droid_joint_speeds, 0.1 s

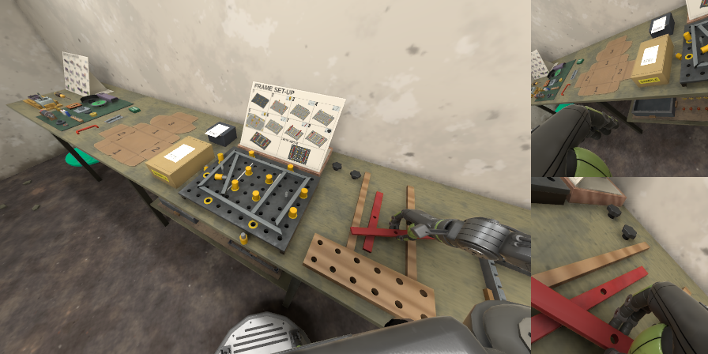R joints 69 112 -105 122 40 -25 59, 301 -488 854, 5 5 -100, 97 -26 3, 19, tips 14 31 123, 23 65 125, 6 65 125, -10 44 55, -22 42 51. L joints 74 108 -35 120 104 -86 20, 301 430 1179, 0 0 -100, -100 0 0, 96, tips 15 12 123, 21 -106 124, 4 -106 125, -13 -107 122, -28 -104 102. Torso joints 419. Base. Head -10 45. Camera 99 -15 1391, 70 -12 -71, -18 -98 0

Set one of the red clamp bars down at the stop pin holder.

[0.04, -0.04, -0.09, -0.03, -0.09, -0.01, 0.11, 0.96, 0.000, 0.000, 0.000, 0.000, 0.000, 0.000, 0.000, 0.000, 0.000, 0.000, 0.000, 0.000, 0.000, 0.000, 0.000, 0.00, 0.00, 0.00, 0.00, 0.00, 0.00, 0.00, 0.00, 0.000, 0.000, 0.000, 0.000, 0.000, 0.000, 0.000, 0.000, 0.000, 0.000, 0.000, 0.000, 0.000, 0.000, 0.000, 0.000, 0.000, 0.000, 0.00, 0.00, 0.00]
